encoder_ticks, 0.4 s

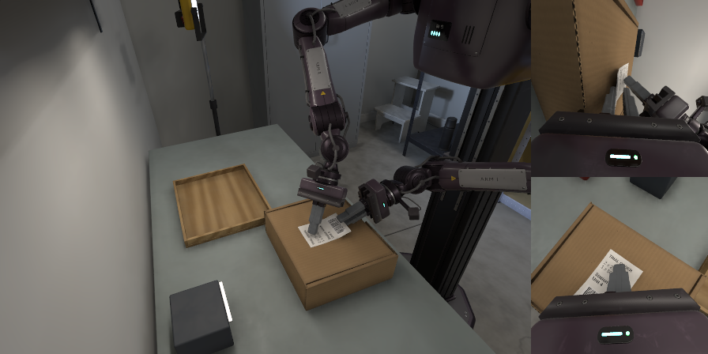R joints 77 11 -122 84 -23 -26 -67, 510 73 100, 43 36 -83, 65 -76 0, 0. L joints 3 25 -78 92 69 -21 -65, 426 78 103, 94 1 -34, 34 0 94, 12. Torso joints 901. Base. Camera 775 569 647, -24 -79 -56, -94 33 -6
2923,2176,661,3002,1788,1754,1285,0,2079,2336,1164,3093,2828,1806,1309,12,901,0,0,2048

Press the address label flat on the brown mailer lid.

2921,2174,660,2997,1788,1756,1284,0,2062,2344,1155,3119,2850,1814,1290,12,900,0,0,2048
